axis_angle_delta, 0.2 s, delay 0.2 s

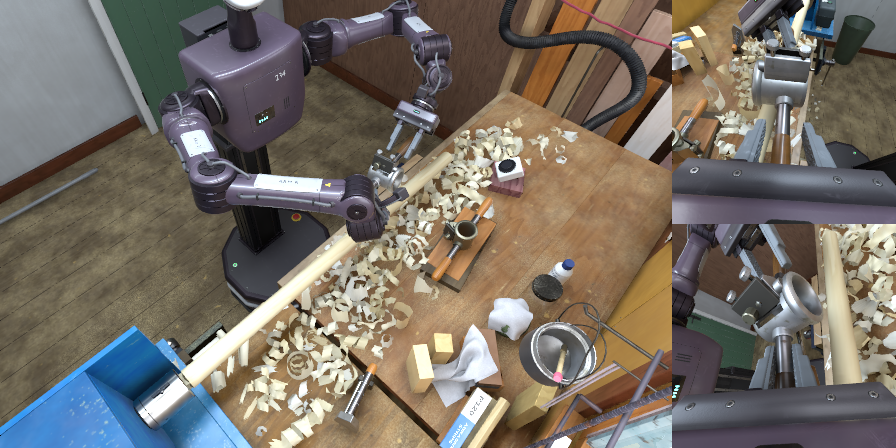R 491 8 248, -53 71 -47, 74 11 -66, 19. L 465 153 259, 13 -79 -59, -99 -16 0, 43. Camera 917 -548 1065, -41 41 -81, 71 70 0

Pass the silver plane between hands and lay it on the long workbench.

right position: 0.0 0.0 0.2; rotation: 0.98 0.21 0.01 0.9; gripper: 0.0
left position: 0.3 -2.2 -1.8; rotation: -0.43 0.85 -0.29 0.1; gripper: 3.9
